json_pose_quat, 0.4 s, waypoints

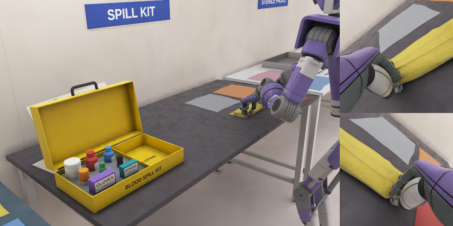R 409 -106 16, 7 -1 -100, 100 0 7, 0, tips 16 43 123, 24 54 125, 7 52 124, -10 43 56. L 413 94 16, 7 -1 -100, -100 0 -7, 0, tips 16 -43 122, 23 -57 125, 6 -55 124, -10 -43 56. Base. Camera -406 1584 649, 64 -68 -35, -74 -68 -4
{"right": {"position": [0.409, -0.106, 0.016], "rotation": [0.027, 0.707, 0.707, 0.021], "gripper": 0.000, "thumb": [0.016, 0.043, 0.123], "index": [0.024, 0.054, 0.125], "middle": [0.007, 0.052, 0.124], "ring": [-0.010, 0.043, 0.056]}, "left": {"position": [0.413, 0.094, 0.016], "rotation": [0.024, -0.705, 0.708, -0.028], "gripper": 0.000, "thumb": [0.016, -0.043, 0.122], "index": [0.023, -0.057, 0.125], "middle": [0.006, -0.055, 0.124], "ring": [-0.010, -0.043, 0.056]}, "base": [0.000, 0.000, 0.000]}

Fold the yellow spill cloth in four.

{"right": {"position": [0.420, -0.103, 0.046], "thumb": [0.018, 0.067, 0.111], "index": [0.021, 0.042, 0.119], "middle": [0.005, 0.042, 0.118], "ring": [-0.010, 0.042, 0.056]}, "left": {"position": [0.420, 0.094, 0.046], "thumb": [0.019, -0.066, 0.111], "index": [0.021, -0.045, 0.120], "middle": [0.006, -0.044, 0.119]}}
